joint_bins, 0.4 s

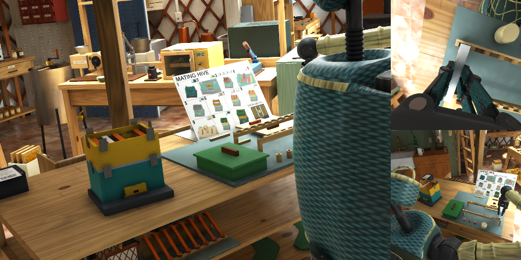R joints 145 73 37 117 -77 -85 38, 601 -459 121, 0 0 -100, 4 100 0, 17. Torso joints 596. Base. Camera -737 1053 654, 78 -56 -28, -60 -79 -10

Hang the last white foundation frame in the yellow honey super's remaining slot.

136 107 137 128 151 125 142 22 128 128 128 128
